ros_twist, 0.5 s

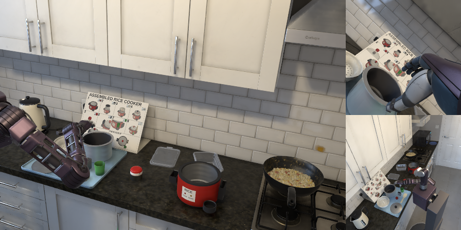R 493 -62 211, 47 24 -85, 76 38 53, 70, tips 13 -2 105, 18 80 106, 3 81 105, -10 81 102, -24 81 89. Base. Camera -503 -1274 991, 76 52 -40, 58 -81 5

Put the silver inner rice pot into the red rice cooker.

twist: {linear: {x: 0.007, y: -0.010, z: -0.075}, angular: {x: 0.00, y: 0.00, z: 0.00}}
gripper: {position: 0.041}
thumb: {thumb_x: 0.000, thumb_y: 0.020, thumb_z: 0.001}
index: {index_x: 0.000, index_y: -0.019, index_z: 0.000}
middle: {middle_x: 0.000, middle_y: -0.017, middle_z: 0.000}
ring: {ring_x: 0.000, ring_y: -0.027, ring_z: 0.000}
little: {little_x: 0.000, little_y: -0.025, little_z: 0.004}
cmd_vel: {linear: {x: 0.000, y: 0.000}, angular: {z: 0.000}}
